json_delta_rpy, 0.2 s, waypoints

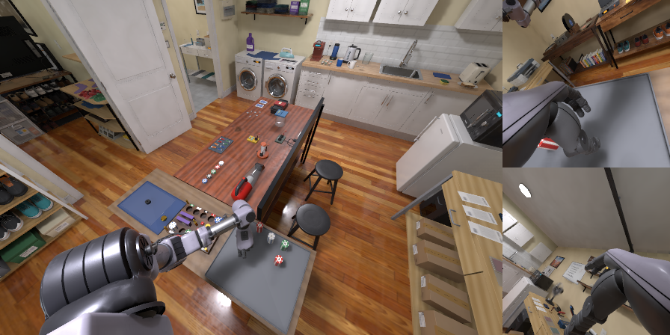R 317 -250 429, 88 0 -47, 47 0 88, 96, tips 15 -12 123, 26 105 124, 5 106 125, -16 106 122, -40 102 103. L 293 318 107, -1 0 -100, 41 91 -1, 47, tips 15 -16 124, 23 -78 125, 5 -78 126, -11 -40 66, -27 -38 60. Base. Head 59 48. Camera 200 68 998, 34 57 -75, 86 -51 0

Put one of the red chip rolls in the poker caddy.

{"right": {"position": {"x": 0.2, "y": -0.2, "z": 0.1}, "rotation": {"roll": 0.0, "pitch": 0.0, "yaw": 0.2}, "thumb": {"thumb_x": 0.0, "thumb_y": 0.1, "thumb_z": 0.0}, "index": {"index_x": 0.0, "index_y": -0.1, "index_z": 0.0}, "ring": {"ring_x": 0.0, "ring_y": -0.1, "ring_z": 0.0}}, "left": {"position": {"x": 48.5, "y": -47.5, "z": -1.0}, "rotation": {"roll": 0.0, "pitch": 0.0, "yaw": 1.5}, "thumb": {"thumb_x": -0.1, "thumb_y": -0.4, "thumb_z": 0.0}, "index": {"index_x": 0.5, "index_y": -0.3, "index_z": 0.0}, "middle": {"middle_x": 0.0, "middle_y": 0.2, "middle_z": 0.0}, "ring": {"ring_x": 0.0, "ring_y": 0.0, "ring_z": 0.1}, "little": {"little_x": -0.3, "little_y": 0.1, "little_z": -0.7}}, "head": {"pan": -0.2, "tilt": 0.0}}
